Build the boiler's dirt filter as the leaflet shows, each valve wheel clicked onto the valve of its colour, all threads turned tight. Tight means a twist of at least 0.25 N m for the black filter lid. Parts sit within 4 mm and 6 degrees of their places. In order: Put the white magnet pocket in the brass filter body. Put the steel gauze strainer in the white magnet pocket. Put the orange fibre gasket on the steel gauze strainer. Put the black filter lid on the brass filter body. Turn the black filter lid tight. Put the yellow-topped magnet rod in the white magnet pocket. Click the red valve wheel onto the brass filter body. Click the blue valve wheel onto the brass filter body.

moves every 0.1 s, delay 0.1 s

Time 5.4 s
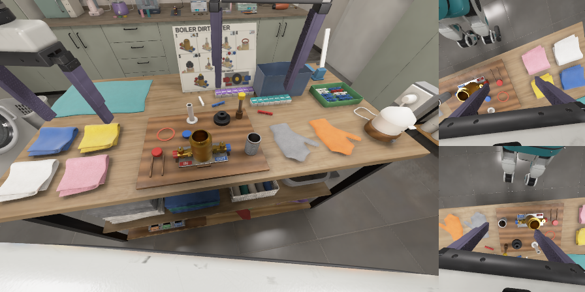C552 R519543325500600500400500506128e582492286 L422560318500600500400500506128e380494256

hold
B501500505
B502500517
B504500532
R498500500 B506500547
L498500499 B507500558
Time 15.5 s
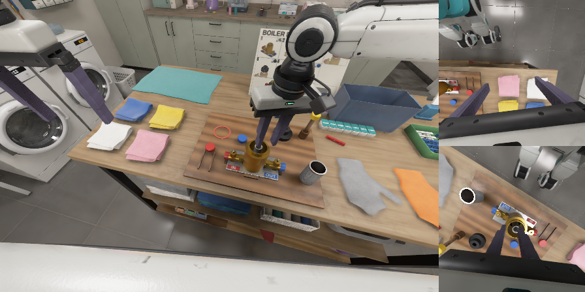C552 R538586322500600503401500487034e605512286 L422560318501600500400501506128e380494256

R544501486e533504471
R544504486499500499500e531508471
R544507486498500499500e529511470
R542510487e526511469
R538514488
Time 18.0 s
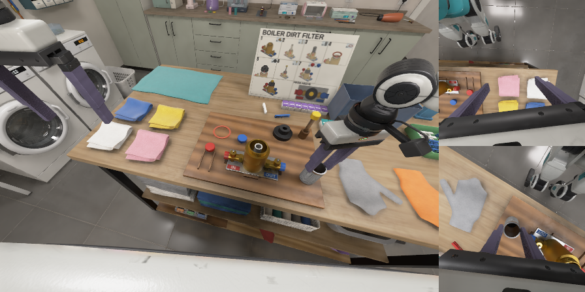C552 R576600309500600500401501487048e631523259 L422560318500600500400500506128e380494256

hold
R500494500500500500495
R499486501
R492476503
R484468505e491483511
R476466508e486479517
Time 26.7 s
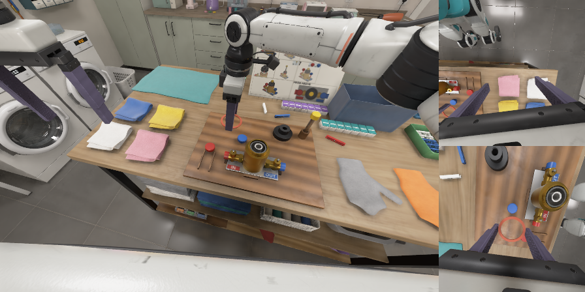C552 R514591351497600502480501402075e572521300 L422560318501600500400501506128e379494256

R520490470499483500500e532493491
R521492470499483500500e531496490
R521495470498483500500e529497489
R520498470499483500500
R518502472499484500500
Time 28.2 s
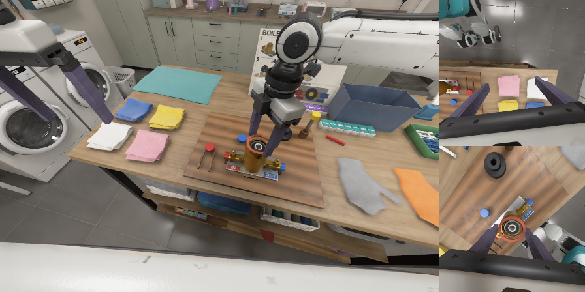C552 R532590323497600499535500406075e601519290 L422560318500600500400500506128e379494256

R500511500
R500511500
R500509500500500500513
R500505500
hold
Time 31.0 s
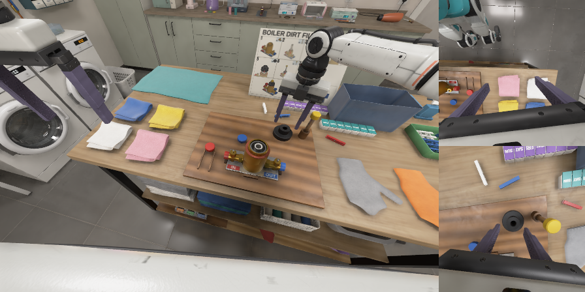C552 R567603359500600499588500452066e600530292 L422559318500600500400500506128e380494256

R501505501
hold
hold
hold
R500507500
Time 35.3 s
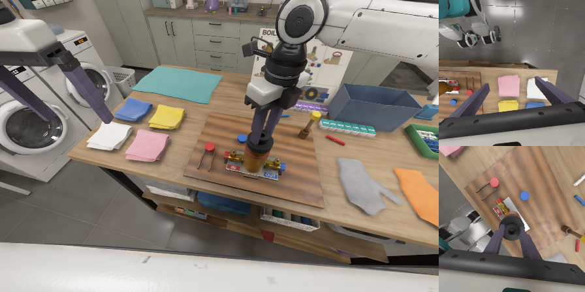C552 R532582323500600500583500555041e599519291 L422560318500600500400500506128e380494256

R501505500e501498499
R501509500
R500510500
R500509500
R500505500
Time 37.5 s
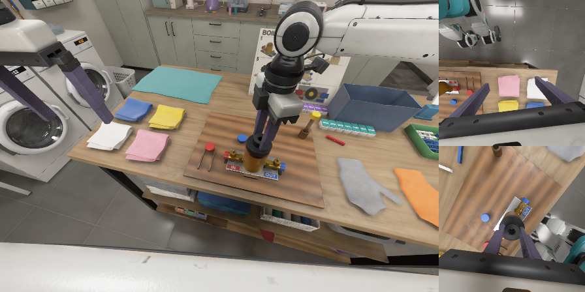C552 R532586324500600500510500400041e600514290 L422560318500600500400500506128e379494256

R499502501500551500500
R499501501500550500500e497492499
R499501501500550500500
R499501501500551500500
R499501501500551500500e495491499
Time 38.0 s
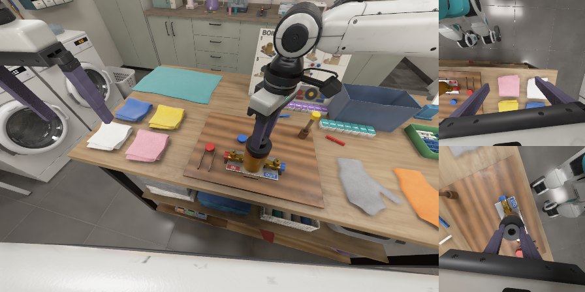C552 R532586323500600501424500435041e599510289 L422560318500600500400500506128e379494256

R499501501500551500500
R499501501500551500500
R500501501500551500500e496491498
R500501501500551500500
R500501501500551500500e496490498
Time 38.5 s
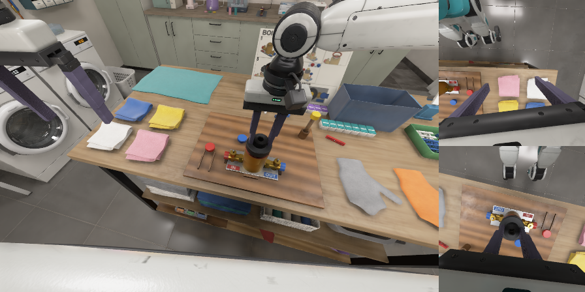C552 R532586323500600500404500527041e597506288 L422559318500600500400500506128e379494256

R500501501500550500500
R500501501500550500500e495490497
R500500501500550500500
R500500501500550500500e495489497
R500500501500546500500
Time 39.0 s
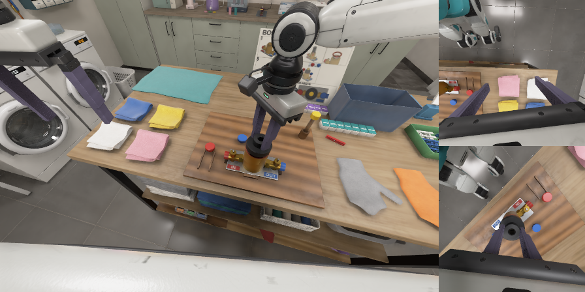C552 R532586323500600500468500595041e595500286 L422559318500600500400500506128e380494256

R500500501500528500500
R500500501500510500500
hold
hold
R500500501500499500515
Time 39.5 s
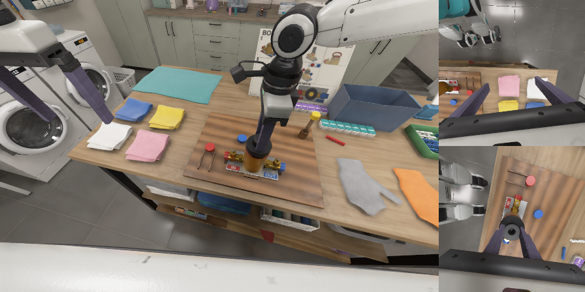C552 R532587323500600500513500599041e593498286 L422560318500600500400500506128e379494256

hold
hold
hold
R500500499500496500500
R500500499500477500500e503503500
R500500500500457500500
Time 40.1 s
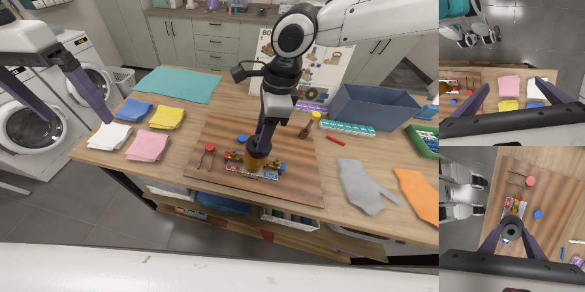C552 R532587324500600500510500600056e593498286 L422560318500600500400500506128e380494256

R500500500500448500500
R501501500500447500500e505510503
R500501500500447500500
R500500500500447500500
R500500500500447500500e503509502
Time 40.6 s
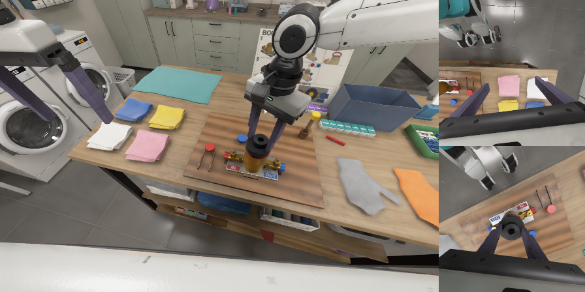C552 R532587324500600501425500566056e596503287 L422560318500600500400500506128e379494256

R500500500500447500500
R500500500500447500500
R500500500500447500500e501508503
R500500500500447499500
R500500500500447499500
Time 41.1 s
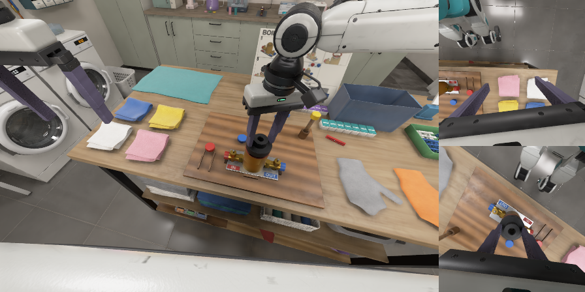C552 R532587324499600500405500470056e598509288 L422559318500600500400500506128e379494256

R500501500500447500500e502506501
R501500500500447500500
R500500500500447500500
R499500500500447500500e501507502
R500500500500447500500
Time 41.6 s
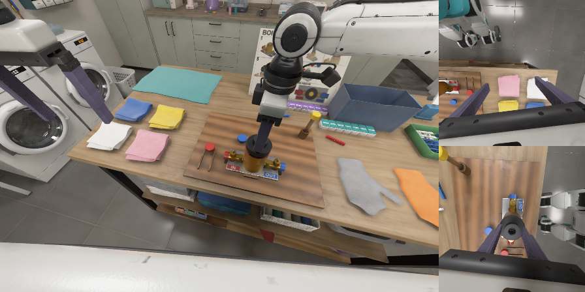C552 R532587324500600500476500403056e599513290 L422560318500600500400500506128e380494256

R500500500500447500500
R500500500500447500500e501506501
R500500500500447500500
R500500500500447500500e500504501
R500501500500447500500
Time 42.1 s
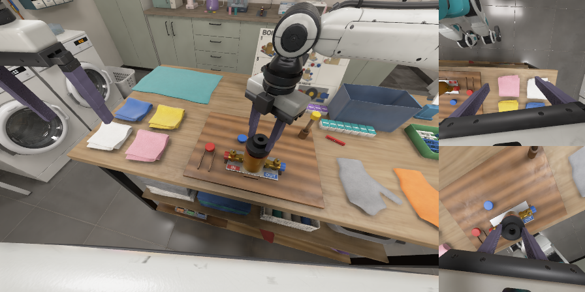C552 R532586324500600500571500429056e599517290 L422560318500600500400500506128e379494256

R500500500500447500500
R500500500500447500500e502504500
R500500500500447500500
R500500500500447501500
R500500500500447501500e501504500
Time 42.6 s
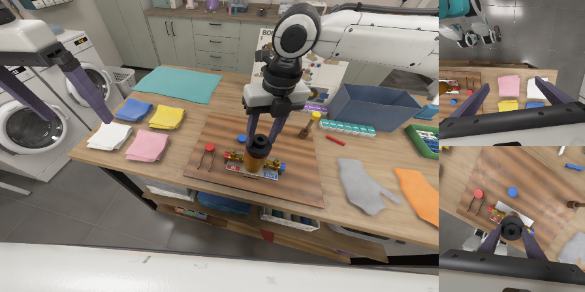C552 R532587324501600500597499524056e600520291 L422560318500600500400500506128e380494256

R500500500500451500500
R500500500500470500500
R500500500500490500500
hold
R500500500500500500473
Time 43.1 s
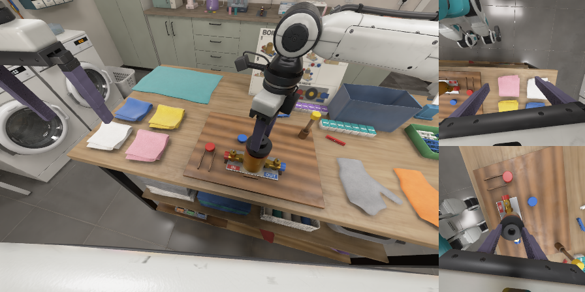C552 R532586324500600500560500580056e600522291 L422559318500600500400500506128e380494256

hold
hold
hold
hold
hold
R500500500500504500500
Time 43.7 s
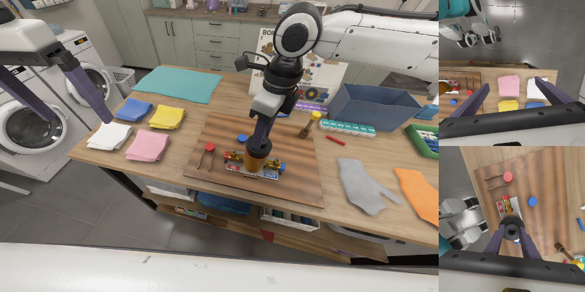C552 R532586324500600500560500580041e600522291 L422559318500600500400500506128e380494256

R500500500500522500500
R500500500500541500500e500495499
R500500500500549500500
R500500500500550500500
R500500500500550500500e500495499
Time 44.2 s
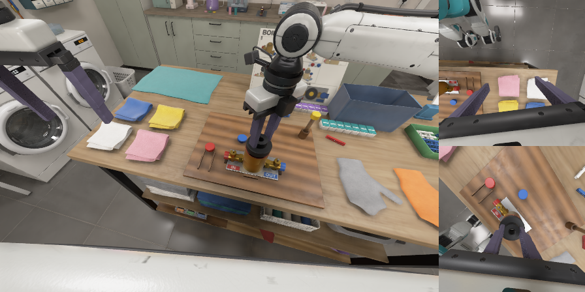C552 R532586324500600500592500539041e600520291 L422559318500600500400500506128e380494256

R500500500500550500500
R500500500500551500500e499493499
R500500500500551500500
R499500500500550500500
R499500500500550500500e498493499
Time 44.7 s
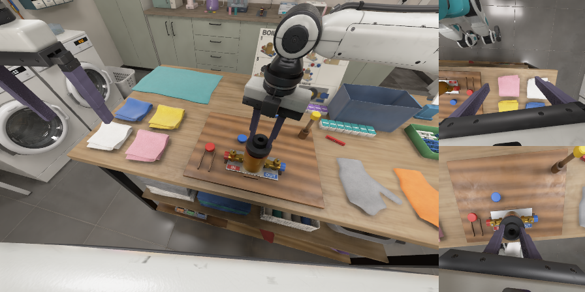C552 R532587324500600500584500445041e600518290 L422560318500600500400500506128e380494256

R499500500500550500500
R499500500500551500500
R499500500500551500500e498493499
R499500501500550500500
R499500501500550500500e498492499
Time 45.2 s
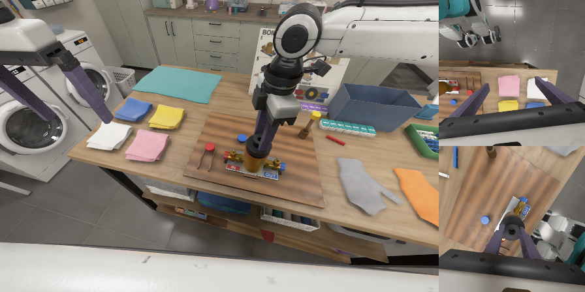C552 R532587323500600501502501400041e599514290 L422559318500600500400500506128e379494256

R499500501500551500500
R499500501500551500500
R499500501500550500500e497493499
R499500501500550500500
R499500501500551500500e497491498
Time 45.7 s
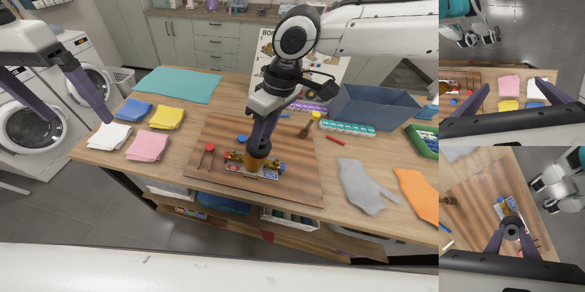C552 R532587323500600500418500442041e598511289 L422560318500600500400500506128e379494256

R499500501500551500500
R500500501500550500500e497491498
R500500501500550500500
R500500501500551500500e497490497
R500500501500551500500
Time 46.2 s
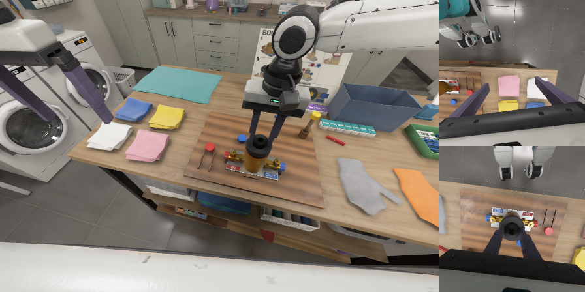C552 R532587323500600500406500535041e597506288 L422560318500600500400500506128e380494256

R500500501500550500500
R500500501500550500500e496490497
R500500501500551500500
R500500501500551500500e495489497
R500500501500547500500
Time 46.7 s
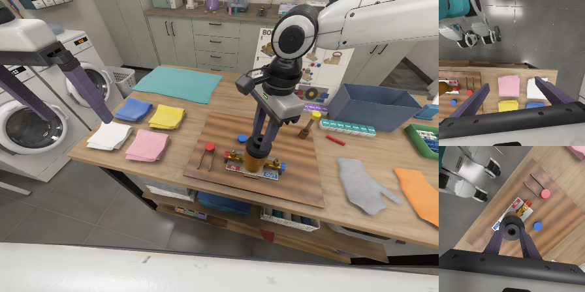C552 R532587323500600500477500597041e595501287 L422559318500600500400500506128e380494256

R500500501500528500500
R500500501500509500500
hold
hold
R500500501500500500515
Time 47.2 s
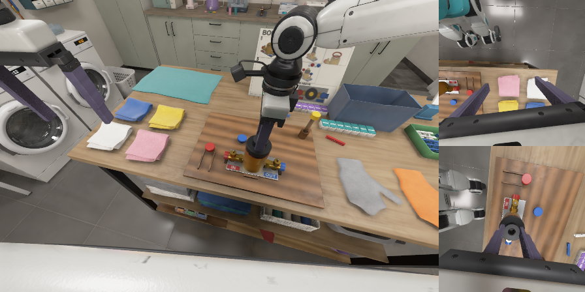C552 R532587324500600500522500597041e593498286 L422560318500600500400500506128e380494256

hold
hold
hold
hold
hold
R500500499500487500500
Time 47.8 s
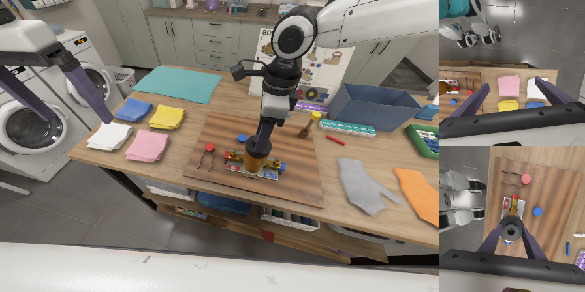C552 R532587324500600500523500597056e593498286 L422560318500600500400500506128e380494256

R500500499500465500500e503505501
R501501500500451500500
R500501500500448500500
R500500500500447500500e505510503
R500500500500447500500
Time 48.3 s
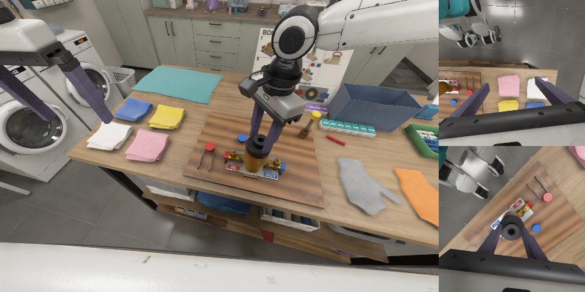C552 R532587324500600500449500586056e595502287 L422559318500600500400500506128e379494256

R500500500500447500500
R500500500500447500500e503509502
R500500500500447500500
R500500500500447500500e502507502
R500500500500447500500
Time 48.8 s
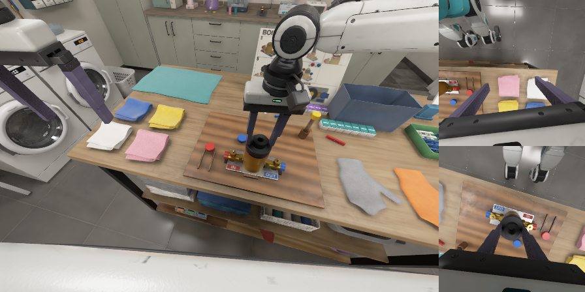C552 R532587323500600500400500501056e598508288 L422559318500600500400500506128e380494256

R500500500500447500500
R500501500500447500500e501507502
R500500501500447500500
R500500500500447500500
R500500500500447500500e502506501
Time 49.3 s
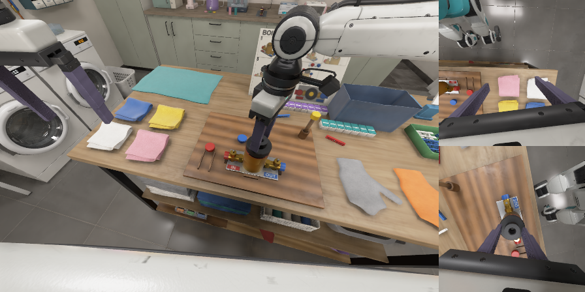C552 R532587324500600500448500415056e599512289 L422560318500600500400500506128e380494256

R501500500501447500500
R500500500501447500500
R500500499500447500500e501506501
R500500500500447500500
R500500500500447500500
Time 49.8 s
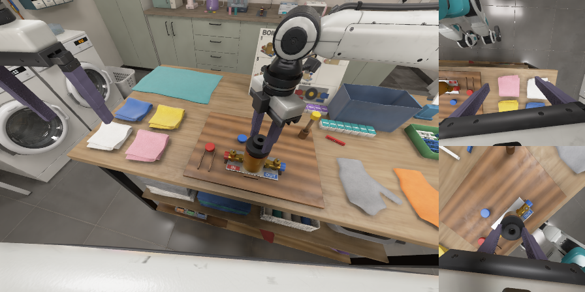C552 R532587323500600500546500411056e600516290 L422560318500600500400500506128e379494256

R500500500500447500500e500504501
R500500500500447500500
R499500500500447500500
R500500500500447500500e500504501
R500500500500447500500
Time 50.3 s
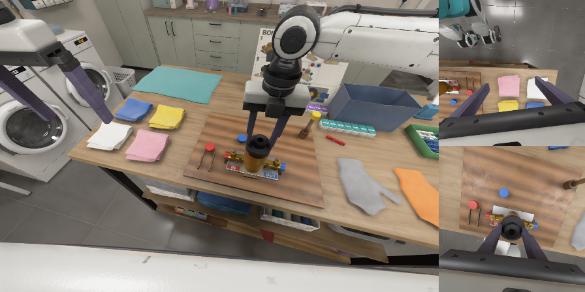C552 R532587323500600500600500493056e600520291 L422560318500600500400500506128e380494256

R500500500500447500500
R500501500500447501500e501504500
R500500500500459501500
R500499500500481500500
R500500500
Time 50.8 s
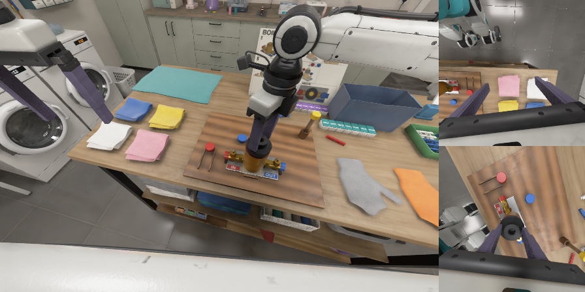C552 R532587323500600500569500573056e600521291 L422559318500600500400500506128e379494256

R500501500500500500500
R500500500500500500473
R500500500
hold
hold
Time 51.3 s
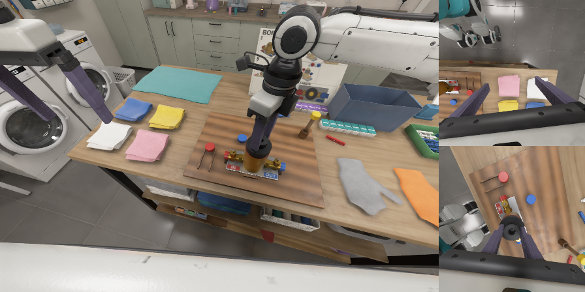C552 R532587323500600500568500574042e600522291 L422559318500600500400500506128e380494256

hold
hold
R500500500500513500500
R500500500500535500500
R500500500500548500500e500494499
R500500500500552500500
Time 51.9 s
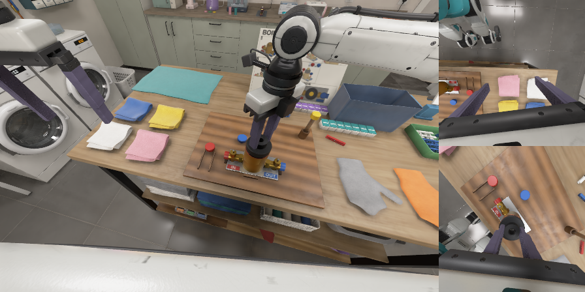C552 R532587323500600500589500546041e600522291 L422559318500600500400500506128e380494256

R500500500500553500500
R500500500500553500500e499494499
R500500500500554500500
R500500500500554500500
R500500500500553500500e498492499
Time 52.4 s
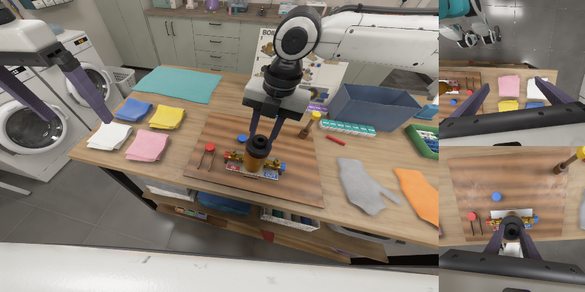C552 R532587324500600500585500447041e600519290 L422560318500600500400500506128e380494256

R499500500500553500500
R499500500500553500500
R499500500500553500500e497493500
R499500500500553500500
R499500501499553500500
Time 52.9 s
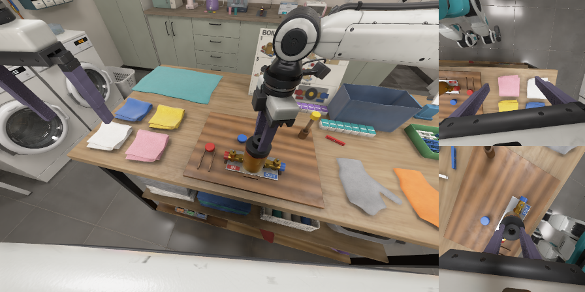C552 R532588323500600501499501400041e599515290 L422560318500600500400500506128e379495256

R499500501499553500500e497492499
R499500501500553500500
R499500501500554500500
R499500501500554500500e497492499
R499500501500553500500
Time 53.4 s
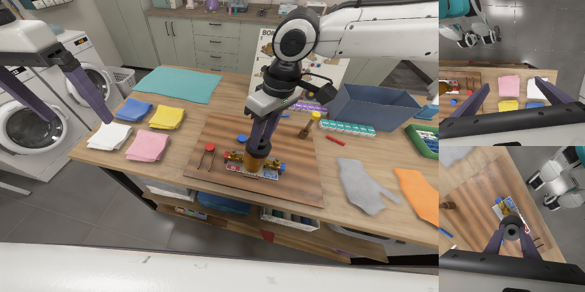C552 R532588323500600501414500450041e599512289 L422560318500600500400500506128e379495256

R500500501500553500500e497491498
R500500501500553500500
R500500501500553500500e496491498
R500500501500554500500
R500500501500554500500e496490498
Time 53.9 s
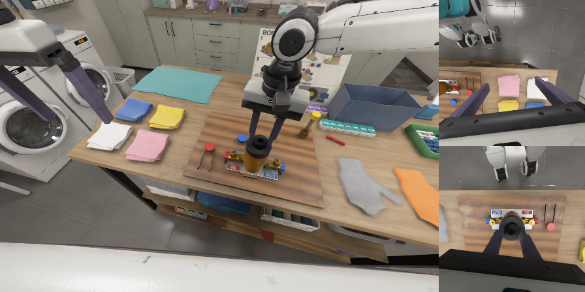C552 R532588323500600500412500548041e597506288 L422560318500600500400500506128e379494256

R500500501500553500500
R500500501500553500500e495489497
R500500501500553500500
R500500501500553500500
R500500501500541500500e495490497
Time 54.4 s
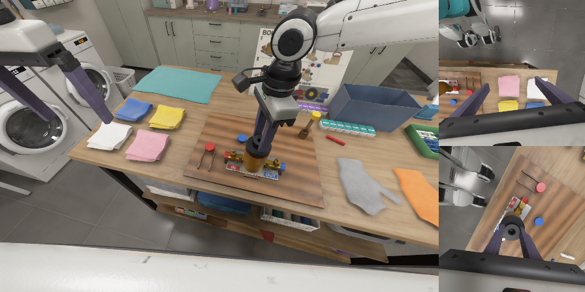C552 R532588323500600500496500600041e595501287 L422560318500600500400500506128e380494256

R500500501500519500500
R500500501500505500500
hold
hold
R500500501500499500515
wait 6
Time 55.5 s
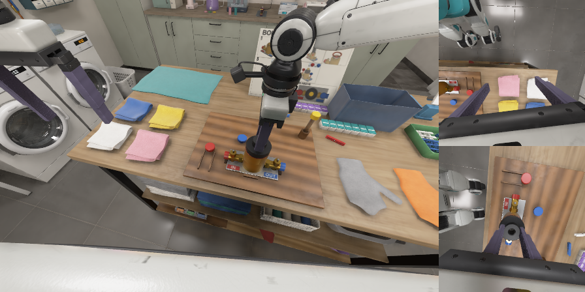C552 R532588324500600500523500597041e593498286 L422560318500600500400500506128e380494256

hold
hold
hold
R500500499500488500500
R500500499500469500500
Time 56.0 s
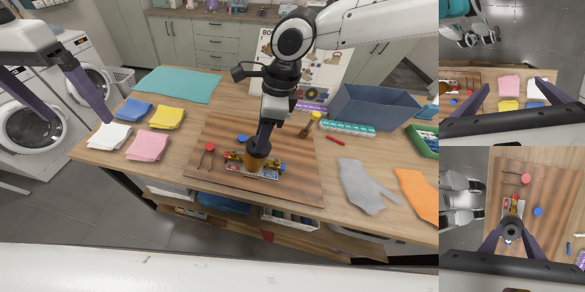C552 R532588324500600500523500597056e593498286 L422560318500600500400500506128e380494256

R501501500500456500500
R500501500500452500500e505509502
R500500500500452500500
R500499500500452500500
R500500500500452500500e503508502
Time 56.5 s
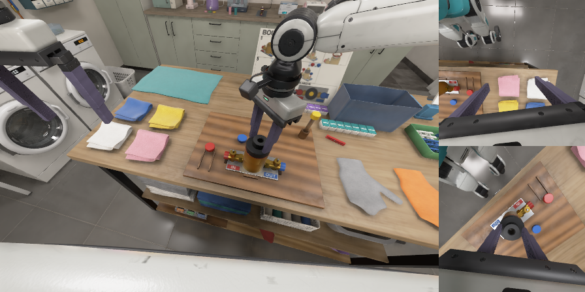C552 R532588324500600500448500585056e596503287 L422559318500600500400500506128e380494256

R500500500500452500500
R500500500500452500500
R500500500500452500500e502507502
R500500500500452500500
R500500500500451500500
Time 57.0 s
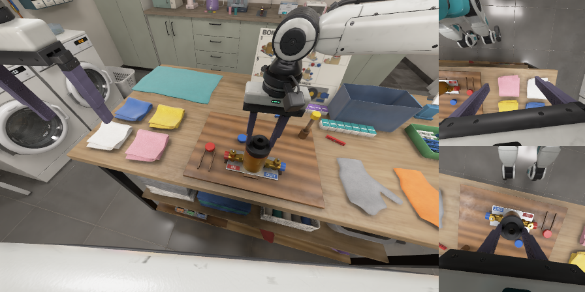C552 R532588324500600500400500509056e598508288 L422559318500600500400500506128e380494256

R500501500500451500500e501506502
R500500500500452500500
R500500500500463500500
R500501500500483500500
R500500500
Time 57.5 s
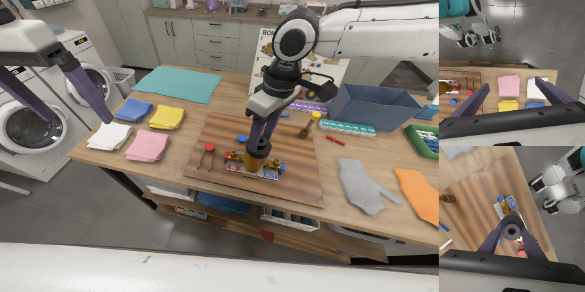C552 R532588324500600500429500429056e599513289 L422560318500600500400500506128e380494256

hold
R500500500500500499473
hold
hold
hold
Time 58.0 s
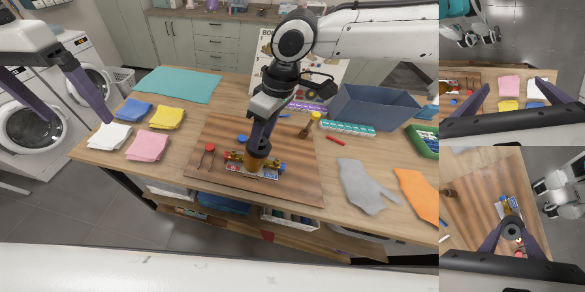C552 R532588324500600500432500427056e598513290 L422560318500600500400500506128e380494256

hold
hold
R500500500500511500500
R500500500500531500500e500494498
R500500500501544500500
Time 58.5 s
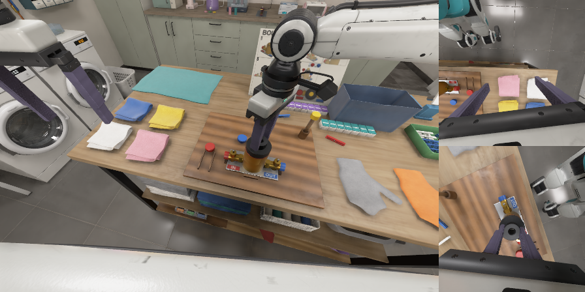C552 R532588324500600500427500432041e598512290 L422560318500600500400500506128e380494256

R500500500501547500500
R500500500500547500500e498492498
R500500500500547500500
R500500500500548500500
R500500500500548500500e497489497
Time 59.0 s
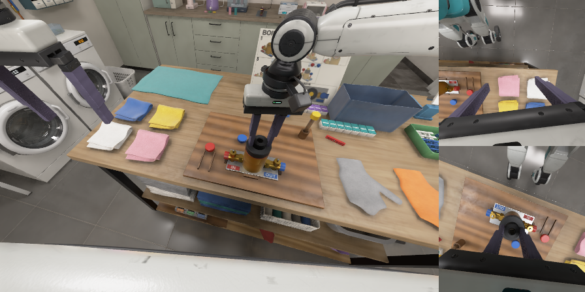C552 R532588324500600500401500513041e598508289 L422560318500600500400500506128e380494256

R500500500500547500500
R499500500500547500500
R499500500500543500500
R499500500500534499500
R499500500500522499500e496493499
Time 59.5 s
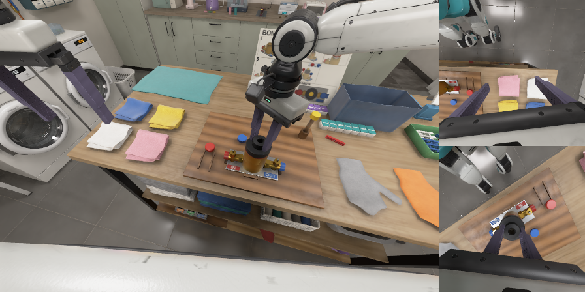C552 R532588324500600500448500585041e596504287 L422560318500600500400500506128e379494256

R500500501500511500500
hold
hold
R500500501500509500500
R500500501500516500500
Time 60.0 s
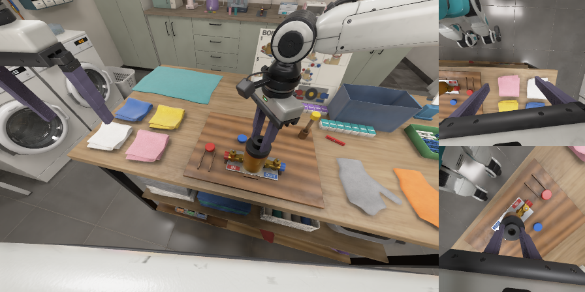C552 R532589323500600500465500594041e595503287 L422560318500600500400500506128e379494256

R500500501500512500500
hold
hold
R499500501500503500516
hold
hold
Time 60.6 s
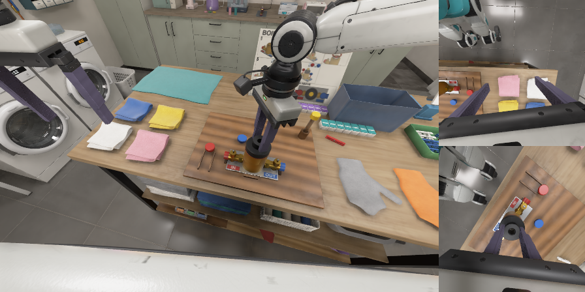C552 R532589324500600500478500597040e595502287 L422560318500600500400500506128e379495256

hold
R500500499
hold
hold
hold
R500494500
